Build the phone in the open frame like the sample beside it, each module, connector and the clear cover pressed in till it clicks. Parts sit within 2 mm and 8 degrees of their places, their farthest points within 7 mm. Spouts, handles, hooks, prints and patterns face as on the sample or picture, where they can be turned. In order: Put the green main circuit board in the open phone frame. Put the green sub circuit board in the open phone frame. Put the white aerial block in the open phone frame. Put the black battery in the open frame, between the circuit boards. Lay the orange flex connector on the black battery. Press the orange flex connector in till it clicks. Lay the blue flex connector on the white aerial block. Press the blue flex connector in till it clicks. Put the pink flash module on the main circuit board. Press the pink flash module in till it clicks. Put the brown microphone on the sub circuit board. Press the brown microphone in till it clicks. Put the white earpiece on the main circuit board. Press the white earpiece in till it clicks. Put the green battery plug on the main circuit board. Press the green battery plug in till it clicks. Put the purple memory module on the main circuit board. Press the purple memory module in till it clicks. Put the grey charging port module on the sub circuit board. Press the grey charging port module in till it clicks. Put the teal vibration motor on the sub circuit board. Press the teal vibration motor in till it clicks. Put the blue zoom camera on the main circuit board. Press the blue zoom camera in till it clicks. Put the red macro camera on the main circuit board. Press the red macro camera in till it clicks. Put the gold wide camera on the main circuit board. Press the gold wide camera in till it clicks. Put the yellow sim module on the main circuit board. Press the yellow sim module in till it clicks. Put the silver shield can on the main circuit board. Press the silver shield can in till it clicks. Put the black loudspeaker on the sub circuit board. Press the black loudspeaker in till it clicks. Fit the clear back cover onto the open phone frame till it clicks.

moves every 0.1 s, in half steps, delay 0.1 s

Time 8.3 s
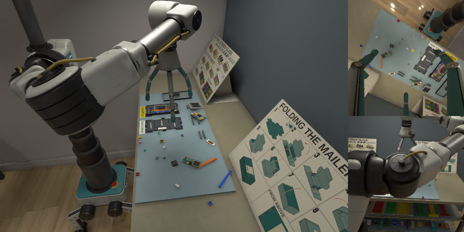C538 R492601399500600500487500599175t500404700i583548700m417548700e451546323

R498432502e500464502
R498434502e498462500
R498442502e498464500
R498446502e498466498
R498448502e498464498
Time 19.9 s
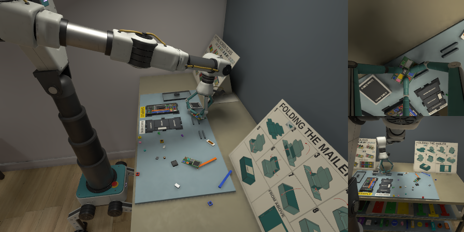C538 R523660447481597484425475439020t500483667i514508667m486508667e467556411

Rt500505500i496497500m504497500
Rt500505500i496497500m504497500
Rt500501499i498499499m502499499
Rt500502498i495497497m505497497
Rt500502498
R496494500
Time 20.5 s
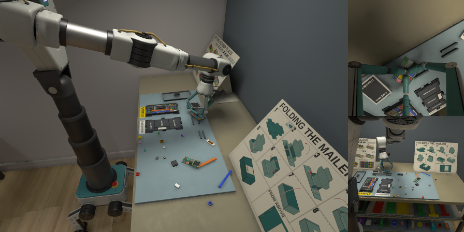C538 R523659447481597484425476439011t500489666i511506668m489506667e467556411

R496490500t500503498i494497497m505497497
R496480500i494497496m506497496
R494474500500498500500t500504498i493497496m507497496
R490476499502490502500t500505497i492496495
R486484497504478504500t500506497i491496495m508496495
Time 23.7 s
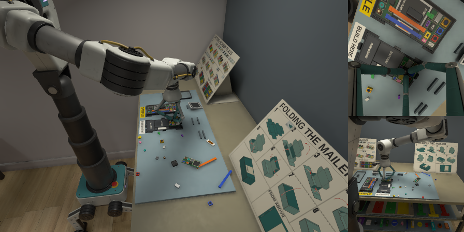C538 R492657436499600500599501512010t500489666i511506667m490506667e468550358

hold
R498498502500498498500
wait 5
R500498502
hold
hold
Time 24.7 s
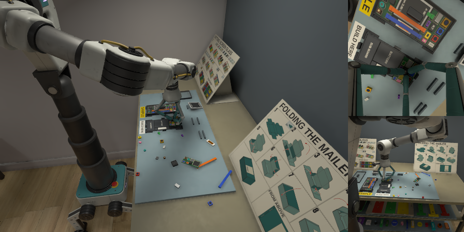C538 R492657436500600500599500513010t500489666i511506667m490506667e468550358

hold
R498498502
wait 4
Rt500509495i486493491
hold
hold
R498506500502502498500
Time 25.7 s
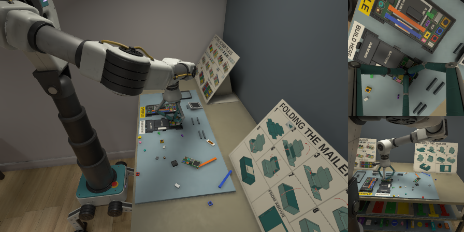C538 R492657436500600500599500513010t500489666i511506667m490506667e468550358

R500514498506502496500
R498518498
R498516498504500496500
R498512500
Rt500507497i489495494m509494495
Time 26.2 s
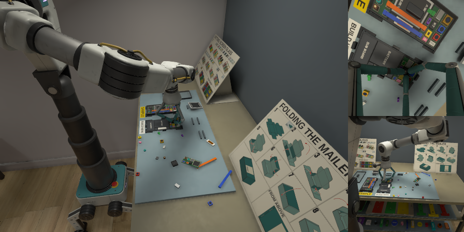C538 R492660436502600503599498513010t500489666i511506667m490506667e467551356

Rt500502499i496498498m503498498
Rt500499500i501500500m499500500
Rt500498500m499501500
Rt500497500i502501500m498501500
R498500502t500497500i503502500m497502500
Rt500497500
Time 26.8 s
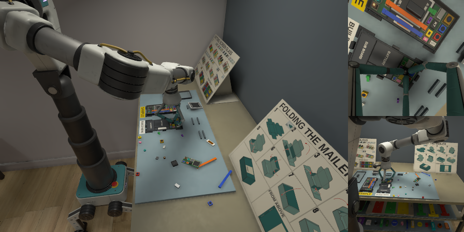C538 R492660436503600503599497513014t500487665i512506667m488507667e467551356

Rt500498500
hold
Rt500499501
hold
Rt500499501
Rt500500501
Rt500500501
Rm500500501
hold
R498490502
R498480500500502500500
R500468496500512500500
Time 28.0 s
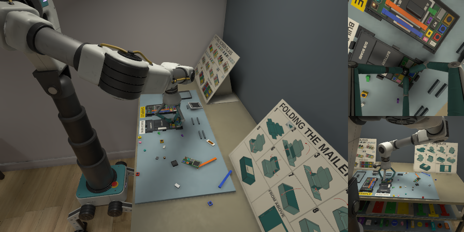C538 R492660436503600503599497513019t500484667i514508667m486508668e467552356

R501464488500524500500t500498500i502501500m498501499
R504470474500546500500
R507482461500568500500t500498500m498501500
R512492449502590500500
R514496441502602500500
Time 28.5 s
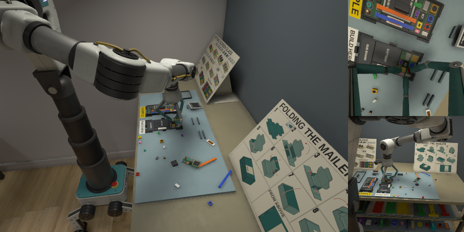C538 R494655432503600502599497487023t500482667i516509667m484509667e466549352

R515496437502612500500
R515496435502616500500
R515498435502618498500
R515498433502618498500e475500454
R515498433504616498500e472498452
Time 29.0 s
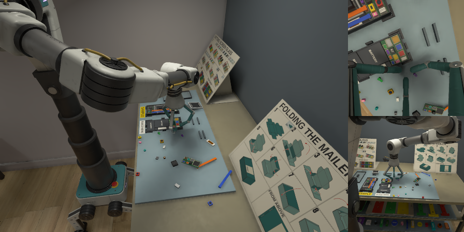C538 R497655419504600501564498423024t500482667i516509667m484509668e461550343

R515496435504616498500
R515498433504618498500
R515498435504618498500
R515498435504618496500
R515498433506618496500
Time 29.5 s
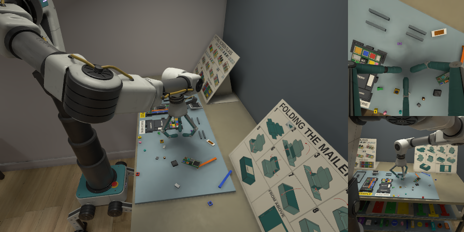C538 R501655406506600499492500400024t500482667i516509667m484509668e456550335

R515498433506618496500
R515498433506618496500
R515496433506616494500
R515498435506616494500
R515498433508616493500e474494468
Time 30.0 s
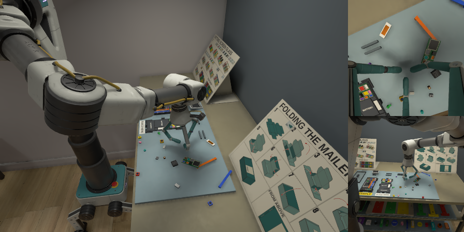C538 R504655393508600498424505435024t500482667i516509667m484509668e450551327

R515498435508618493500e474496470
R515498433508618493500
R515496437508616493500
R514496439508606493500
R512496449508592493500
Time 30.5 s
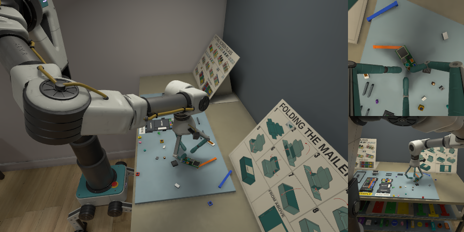C538 R508655380510599496401510507024t500482667i516509667m484509668e445551322

R509504459506570496500
R506510473504550498500
R503510486502530498500
hold
hold
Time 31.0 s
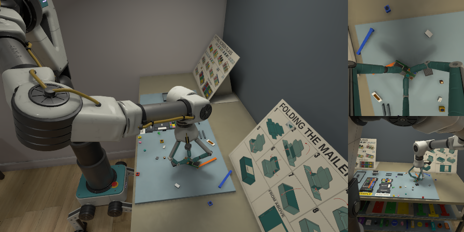C538 R510657373510599496412511546024t500482667i516509667m484509668e442551319

hold
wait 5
R498506502498500502500
R498514502496500502500
R498518502
R500516502
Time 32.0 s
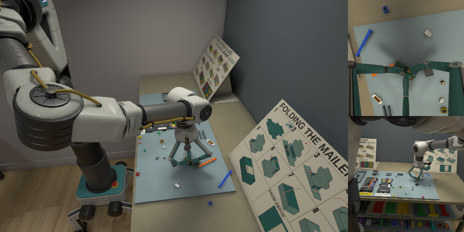C538 R510658372510599495413511548024t500482667i516509667m484509668e442552320

R500510500
Rt500503500i498499500m503499500
R498502500t500505500i496498500m505498500
Rt500505500i496498500
Rt500505500i496498500m504497500
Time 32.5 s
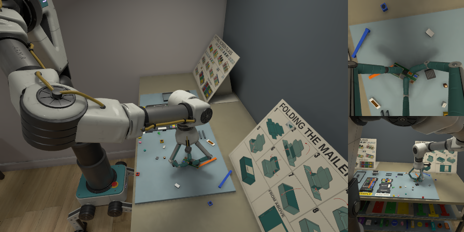C538 R510660372509599494413511547019t500484667i515508667m486508668e443553321

Rt500505500i496498500m504497500
Rt500505500i496498500m504497500
Rt500499500i496498500m501500500
Rt500502499i498499499m502499498
Rt500505497i496498497m505497496
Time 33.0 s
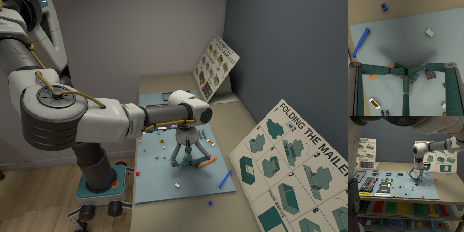C538 R510660372509599494413511547008t500490668i510505668m491505668e443553321

R498494502
R498488502m505497498
R496478502i496498498
R496470504498498500500i495497497m506497497
R491470513498488502500t500504498i494497497
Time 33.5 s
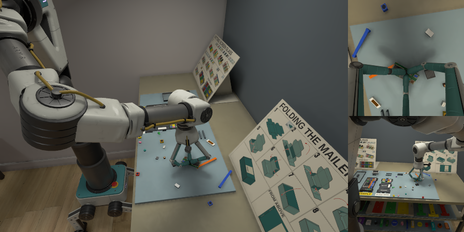C538 R510659372509599494413511547006t500492666i509505667m491505667e443553320

R482476525498476504500t500504497i493497496m507496496
R465484545496454506500t500505497m508496495
R451492566496432506500i492496496m509495495
R436494585497412508500t500506497i491496495e515500515
R427496598495398510500e522498521
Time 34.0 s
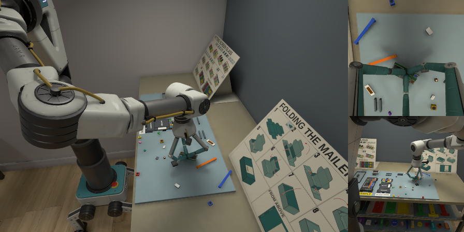C538 R506656377508599494405510529006t500492666i509505667m491505667e443552321

R421496606495390510500
R418498610497384510500
R418498610497384510500
R418498610499382510500t500507496i490495494m511494493
R418498610499382510500t500508495i489494493m512493492
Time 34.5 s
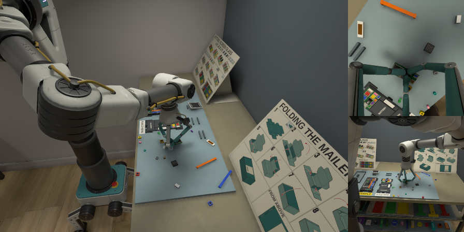C538 R493655395506600496406504466006t500492666i509505667m491505667e449552326

R418498610501382508500t500509494i487493492m513492491e540504555
R416498612501384508500e540506557
R418496610502386506500e541506565
R425498600502394506500
R434498587502408506500
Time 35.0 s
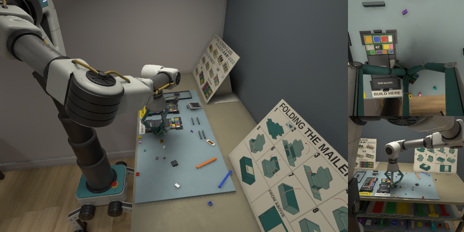C538 R476656418502600498464499407006t500492666i509505667m491505667e457554338

R451504566502430504500
R463510547502450504500t500506496i491496495m510495494
R478510528
R489506513500486500500t500506497
hold
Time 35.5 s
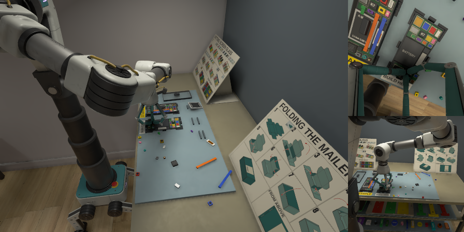C538 R466657431500600500510500401006t500493666i509505667m491505667e461556347

hold
hold
hold
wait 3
R496506502502500504500
R496512504504502506500
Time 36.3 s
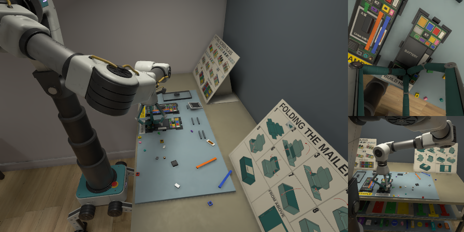C538 R466657432500600500513500401006t500493666i509505667m491505667e461556348

R496516502
R498514502
R498510502
Rt500504498i493497497m507496496
Rt500501499i498499499m503498499
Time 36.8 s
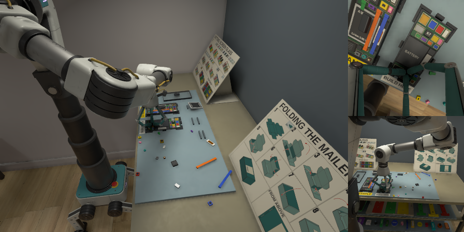C538 R466660432497600502512502401006t500492666i509505667m491505667e460558347

R498500502t500499500i501500500m499500500
Ri501501500m499501500
Rt500498500i502502500m498502500
Rt500497500i503502500m497502500
Rt500494500i504502500m496502500
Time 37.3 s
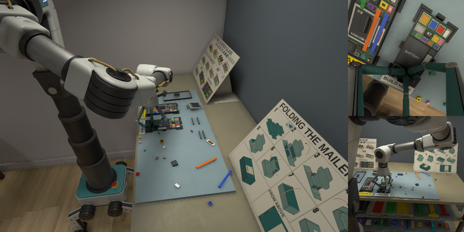C538 R466660432497600502512502401009t500491666i511506667m490506667e460558347

Rt500495501
Rt500496501i501501500
Rt500498501
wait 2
R498490502
R500480500
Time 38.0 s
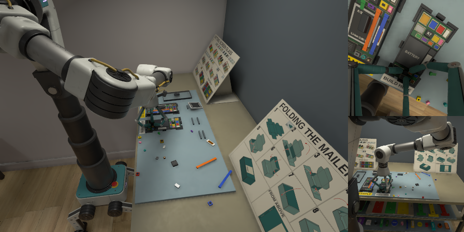C538 R466660432497600502512502401019t500484667i514508667m486508667e460558347

R510472495
R523468490500498500500t500497500i503502500m497502500
R549474480t500493500i506504500m494504500
R572482469498498500500i506503500
R595492457498496498500
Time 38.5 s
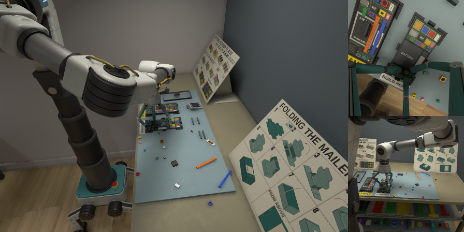C538 R470656430497600502513502401028t500479667i518510667m482510667e461555346

R609496452
R619498447500496498500
R622496445500496498500
R624496445500496498500
R624498445498496498500
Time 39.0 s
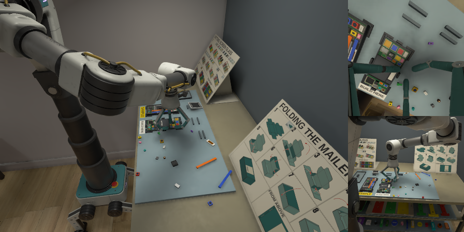C538 R492655420498600501515502401033t500477667i520511667m480512667e460552343

R622498445498496496500
R622498445498496496500
R622496445500496496500
R622496447500496496500
R613498452500496496500
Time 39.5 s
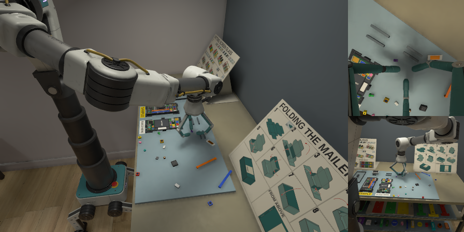C538 R516656409498600500518501402033t500477667i520511667m480512667e462551345

R597502457
R572512469
R548518476498498498500
R527518488
hold
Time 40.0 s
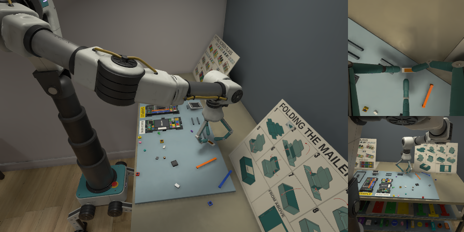C538 R533658402499600500519500402033t500477667i520511667m480512667e465552353

hold
hold
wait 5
R496504500
R496512500
R496516500
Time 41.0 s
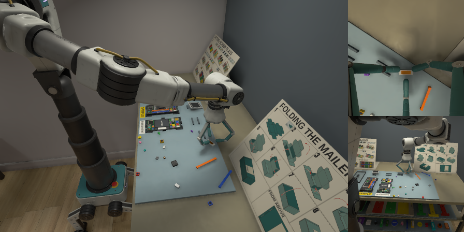C538 R534659401500600500520500402033t500477667i520511667m480512667e465553354

R496516502
R498510502
Rt500502500i498499500m502498500
Rt500508500i493496500m507496500
Rt500505500i497498500m503498500
